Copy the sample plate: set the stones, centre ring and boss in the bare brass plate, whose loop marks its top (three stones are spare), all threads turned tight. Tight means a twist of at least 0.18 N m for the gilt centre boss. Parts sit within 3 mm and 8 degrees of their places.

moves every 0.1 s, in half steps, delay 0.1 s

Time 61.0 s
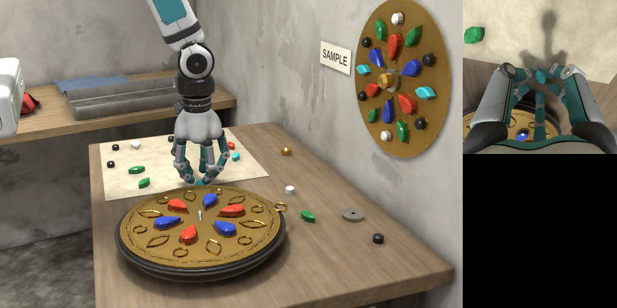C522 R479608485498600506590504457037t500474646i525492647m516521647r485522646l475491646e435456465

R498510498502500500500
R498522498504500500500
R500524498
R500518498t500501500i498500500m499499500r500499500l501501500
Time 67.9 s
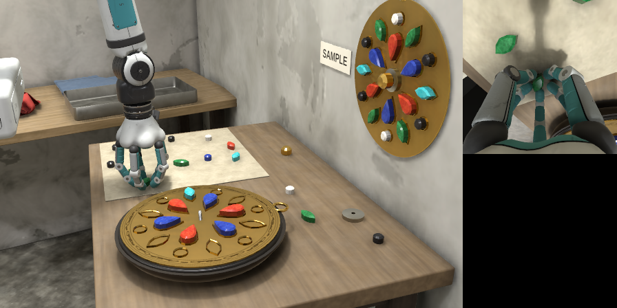C522 R448614489500600500544500410026t500478647i522493647m512517647r488517647l479493647e426452476

Rt500505500i497501500m496496500r500499500l501500500
Rt500499500i499500500m497496500
R498496496m497496500r500499499
R498486496t500499499m497495499
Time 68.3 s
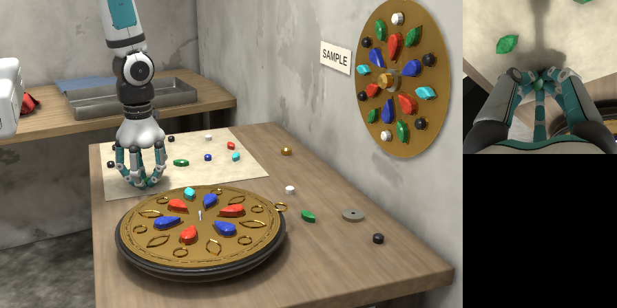C522 R448614489500600500544500410021t500480647i520494647m509512647r488517647l480493647e426452476

R506470492500502498500t500505498i494501498m498497498r503496498l505502498
R520454480500504498500t500509497i491503496m497496496r505493497l509504496
R541448465500506500500t500508497m497496496
R565450445500510500500i492501496m496495496l508503496
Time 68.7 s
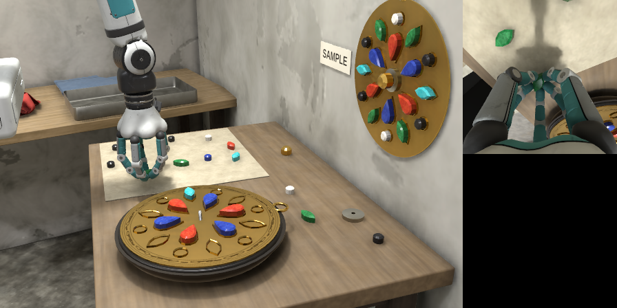C522 R451606487501600500542500409018t500481647i519495647m508511647r489516647l481494647e422448472

R584456432500512500500r503493496
R592464424500514500500
R594470422500514500500
R596478422500512500500
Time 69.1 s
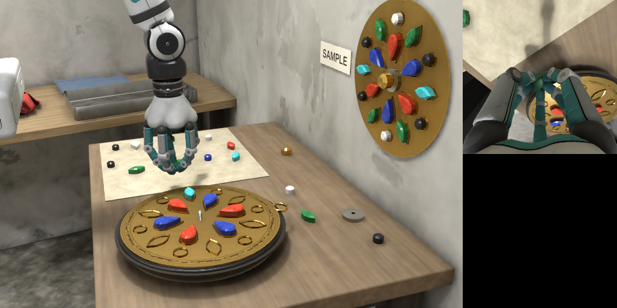C522 R470597472500600501533501406018t500481647i518495647m508511646r490516647l482494647e423445460

R596488422498512500500
R592498424498512500500
R582508432500512498500
R563520447500512498500
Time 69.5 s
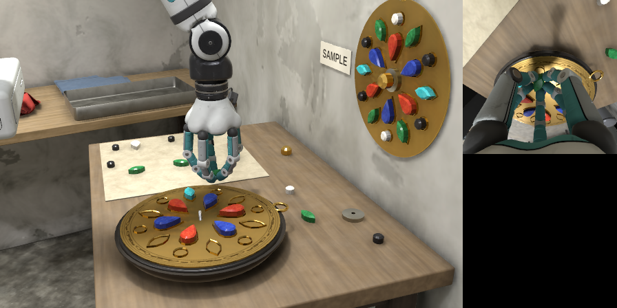C522 R491596455500600501524501403018t500481647i518495647m508511646r490516646l482494647e431449451

R541526465498508498500
R520524482498506498500
R506518494
hold
